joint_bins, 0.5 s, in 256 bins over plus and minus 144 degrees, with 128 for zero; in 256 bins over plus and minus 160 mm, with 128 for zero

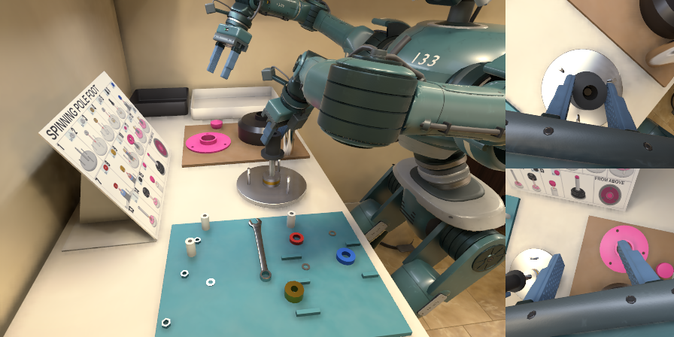R joints 133 71 -114 112 -79 71 15, 476 -300 266, 46 21 -86, 42 -91 0, 71. L joints 101 14 -96 118 -105 61 49, 359 -100 150, 25 -43 -87, -87 -49 -1, 38. Torso joints 357. Base. Camera 517 580 477, -14 -85 -52, -99 16 0

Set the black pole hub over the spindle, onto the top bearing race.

128 128 128 128 128 128 128 165 124 127 123 128 121 125 131 0 126 128 128 128
